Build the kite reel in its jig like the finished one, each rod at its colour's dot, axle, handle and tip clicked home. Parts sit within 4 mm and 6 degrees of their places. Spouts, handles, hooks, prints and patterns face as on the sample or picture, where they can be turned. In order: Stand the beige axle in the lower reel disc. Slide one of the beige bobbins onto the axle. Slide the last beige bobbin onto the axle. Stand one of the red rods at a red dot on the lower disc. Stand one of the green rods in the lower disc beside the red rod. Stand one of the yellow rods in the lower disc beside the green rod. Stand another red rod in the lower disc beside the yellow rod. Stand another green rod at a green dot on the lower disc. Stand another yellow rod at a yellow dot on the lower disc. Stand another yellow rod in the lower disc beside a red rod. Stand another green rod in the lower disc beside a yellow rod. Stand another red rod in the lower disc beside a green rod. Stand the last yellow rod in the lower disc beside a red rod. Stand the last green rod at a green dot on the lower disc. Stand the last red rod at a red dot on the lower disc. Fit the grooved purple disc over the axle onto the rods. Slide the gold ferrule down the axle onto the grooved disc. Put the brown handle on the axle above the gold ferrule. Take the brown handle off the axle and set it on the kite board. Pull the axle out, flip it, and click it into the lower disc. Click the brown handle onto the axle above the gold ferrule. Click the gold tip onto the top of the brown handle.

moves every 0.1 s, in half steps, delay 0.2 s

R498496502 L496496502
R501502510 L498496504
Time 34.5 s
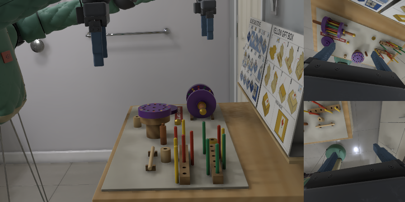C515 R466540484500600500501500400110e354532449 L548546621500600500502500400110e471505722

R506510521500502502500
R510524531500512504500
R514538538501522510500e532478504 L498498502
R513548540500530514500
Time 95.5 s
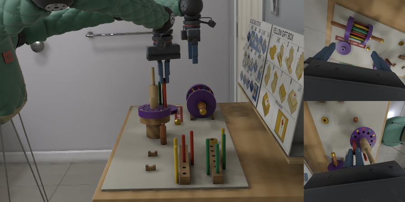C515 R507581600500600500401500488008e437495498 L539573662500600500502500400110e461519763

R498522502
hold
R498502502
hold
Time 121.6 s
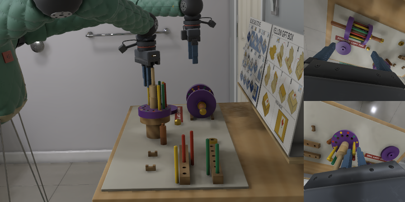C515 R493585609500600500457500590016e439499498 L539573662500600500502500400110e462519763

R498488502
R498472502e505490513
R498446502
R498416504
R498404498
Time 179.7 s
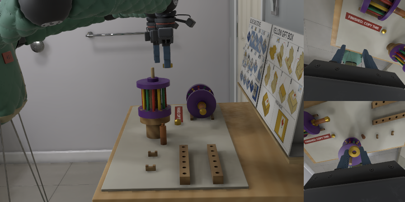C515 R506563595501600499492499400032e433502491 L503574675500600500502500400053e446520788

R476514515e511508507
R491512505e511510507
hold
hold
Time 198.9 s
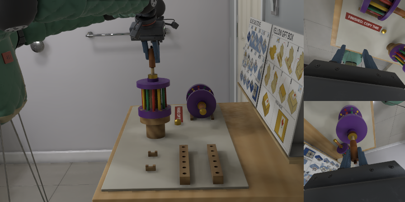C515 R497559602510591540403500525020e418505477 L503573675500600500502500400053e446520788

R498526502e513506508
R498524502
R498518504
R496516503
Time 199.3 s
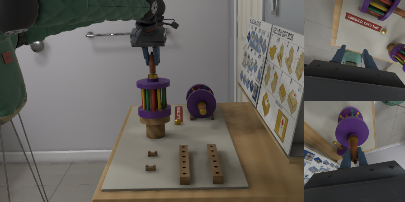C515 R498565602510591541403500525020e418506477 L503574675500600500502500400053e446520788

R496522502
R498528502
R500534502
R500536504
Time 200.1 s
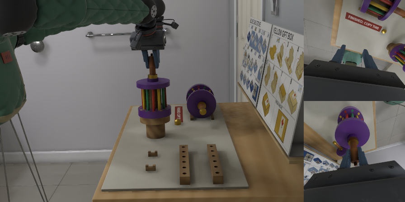C515 R498566602511590542403500525021e418507477 L503574675500600500502500400053e446520788

R496512502
R498502502496500502515
R498500502
hold
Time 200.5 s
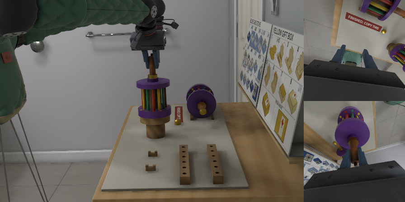C515 R498566602511591541403500525020e418507477 L503574675500600500502500400053e446520788

hold
R494492503
R496484503
R498474504
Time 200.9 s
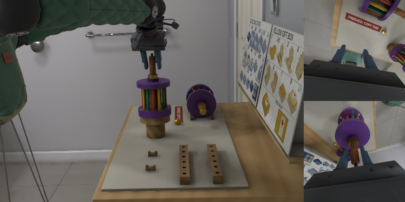C515 R497566602510591540403500525035e418507477 L503573675500600500502500400053e446520788

R498456504e507486509
R498442504e505478511
R498448504
R498466504
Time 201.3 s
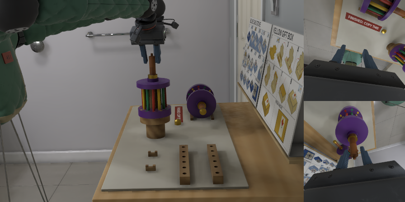C515 R497558602510591540403500525035e418503478 L503574675500600500502500400053e446520788

R498482502
hold
hold
R498498502500500500475
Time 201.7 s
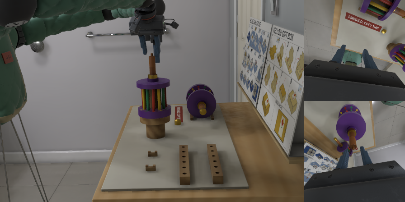C515 R497554602510591540403500525035e417502478 L503573675500600500502500400053e446520788

hold
hold
hold
hold
R498502504
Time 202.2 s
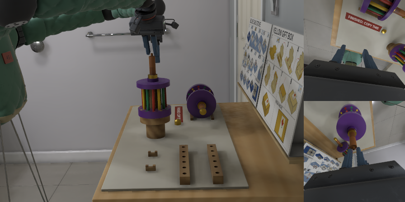C515 R497554602510591540403500525010e417502478 L503573675500600500502500400053e446520788

R498508504
R498514502
R498516502
R498522502500500500500
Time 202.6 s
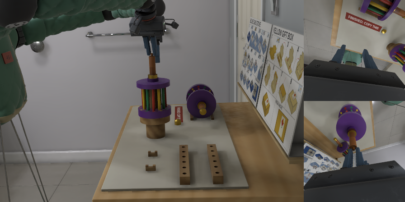C515 R497555603510591540403500525010e417503478 L503573675500600500502500400053e446520788

R498530502
R500536502
R500540502
R500542502
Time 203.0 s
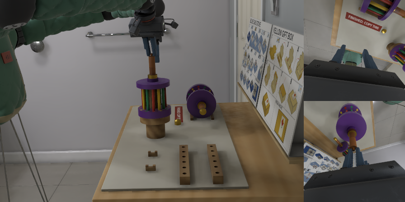C515 R497555603512591541403501525010e417504477 L503573675500600500502500400053e446520788

hold
hold
R498522502e513498510
R498502502
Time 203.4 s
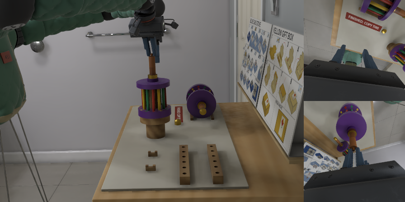C515 R497555602512590541403501525010e417504477 L503574675500600500502500400053e446520788

R498488504
R496478502494500501531
R492472499484500502500
R490478497473500505500
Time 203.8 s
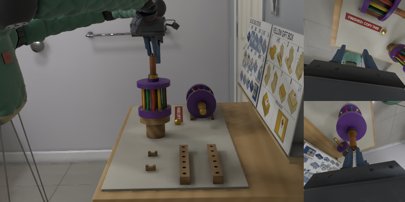C515 R498554602510591539403500525010e418502478 L504574675500600500502500400053e446520788

R493486495467500508500
R497492494465500510500e540450555
R498494496465500508500
R498494500469500506500
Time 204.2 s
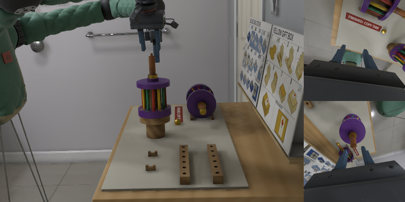C515 R497551601505598518403500525041e423492486 L503573675500600500502500400053e446520788

R498496502477500505500
R496502500485500504500
R496502500492500503500
hold
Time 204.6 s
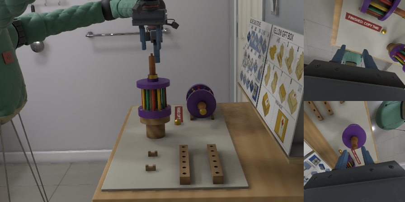C515 R497551601500600501403500525041e427486494 L503573675500600500501500400053e446520788

hold
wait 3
R496498500
hold
hold
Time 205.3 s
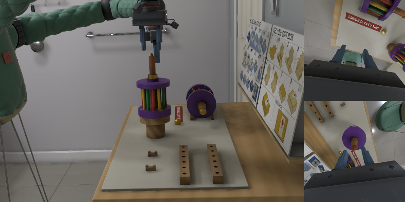C515 R497551601500600500403500525041e428485495 L503573675500600500502500400053e446520788

hold
R498512502
R498528502
R498544500
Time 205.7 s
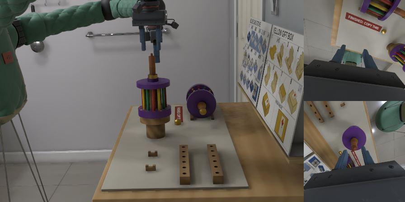C515 R497552600500600500403500525041e428486494 L503573675500600500502500400053e446520788

R498552500e519522506
R498548500e519518508
R496536502
R496516502
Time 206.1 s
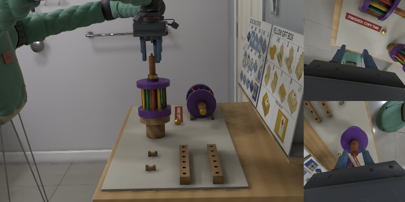C515 R497563600500600500403500525041e430489494 L503574675500600500502500400053e446520788

hold
R498496502
R498496502500500498460
hold
hold
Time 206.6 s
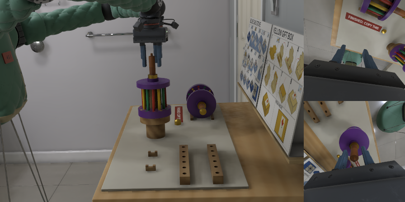C515 R497565600500600500403500525041e430490494 L503573675500600500502500400053e446520788

hold
R498498502
hold
R498490502
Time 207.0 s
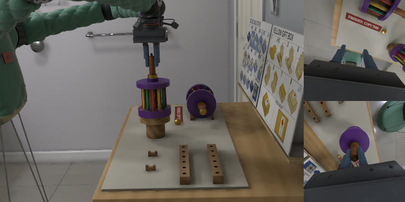C515 R497565600500600500403500525020e430490494 L503574675500600500502500400053e446520788

R498478500
R496460500
R496444498
R491452489
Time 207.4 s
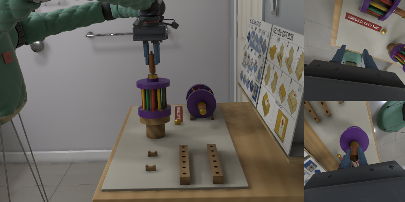C515 R497561600500600500403500525020e430489494 L503574675500600500502500400053e446520788

R485482476e489500491
R477514459
R469542442
R464560429
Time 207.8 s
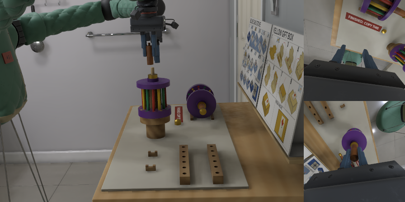C515 R494557595501600500403501525020e425488490 L503574675500600500502500400053e446520788

R465564425e464548449
R465566425e460546451
R465564427e459548455
R466568427
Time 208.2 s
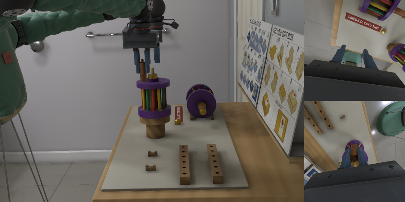C515 R487571580501600500403501525020e414498477 L503573675500600500502500400053e446520788

R472568430
R475576437
R478582445e475544477
R483590458e488536486
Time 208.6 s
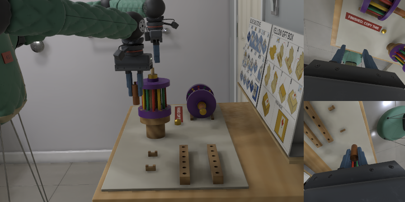C515 R481587565500600500403500525020e403510467 L503573675500600500502500400053e446520788

R487594470
R492594483
R495592491
R498578498
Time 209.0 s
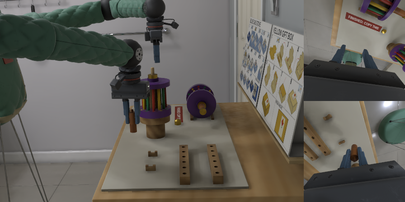C515 R479607557500600500403500525020e400518464 L503573675500600500502500400053e446520788

R498552500e521530507
R498526502e517526506
R498508502e512516503
hold
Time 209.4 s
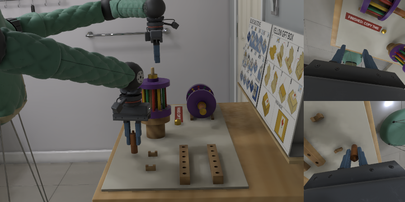C515 R479620557500600500403500525020e402525464 L503574675500600500501500400053e446520788

R498496502
hold
hold
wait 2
R498494502
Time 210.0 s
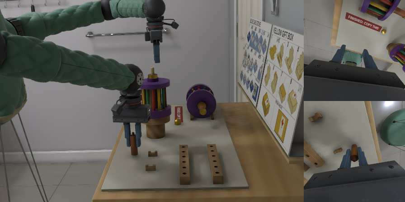C515 R479620557500600500403500525020e402525464 L503574675500600500502500400053e446520788

hold
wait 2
R500500502
R500504500
R498504500
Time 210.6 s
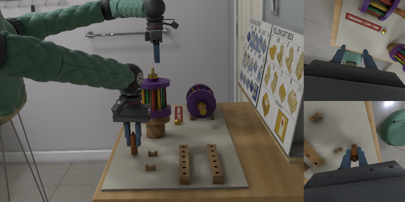C515 R479620557500600500403500525020e402525464 L503573675500600500502500400053e446520788

R498502502
hold
hold
hold
R498498502500500500515 L498498486500498502500
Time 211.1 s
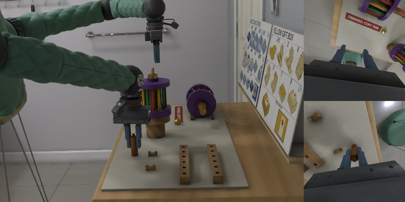C515 R479621557500600500403500525020e403526464 L503573675500600500502500400053e446520788

R498496502 L496498465499496508500
R498484500 L492498447498492518500
R500466500 L492498437499488528500
R500438504 L490496432498484534500e549512427
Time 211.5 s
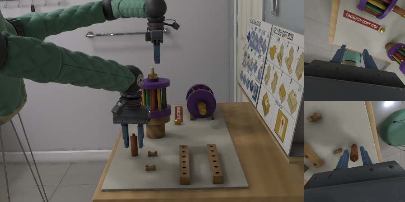C515 R479621557500600500403500525035e402526464 L503574668493600499505499400053e450520782

R501414510 L490496430496484536500e547520427
R506400521 L492494433494484535500e543526431
R512400532500500500493 L496494435492484535513e541532430
R519402543 L502492436492484535500e539530428
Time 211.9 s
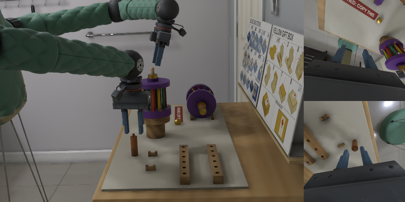C515 R480605558501600500403500525035e401521463 L501573653468595495516500401053e459523768

R522408551 L506490434492482535500
R525412559e559452545 L506484430490482535500
R529420564e564450552 L506486430488484533500
R530424572e567450559 L504486432488484533500
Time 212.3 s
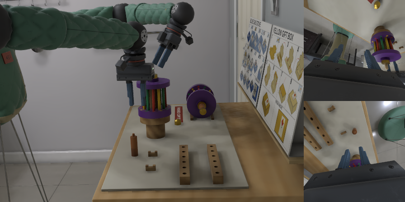C515 R485585568500600500403500525028e408512469 L503571638446582484529500404066e466529756

R529432576 L500488432486484533500
R530434582 L498486429484482534500
R528442582 L496490431484482532500
R524450584e566464570 L493492429484482532500e517558446
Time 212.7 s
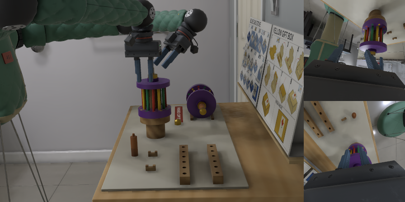C515 R492571584500600500403500525028e420501480 L504569623430565469540500408066e470538745

R519462575e557470565 L489496428482484532500e510560451
R510482552500500500500 L478504429482484530500e507566457
R504498531 L472512432485486526500e503572462
R501502512 L468516450490490515500e501554472
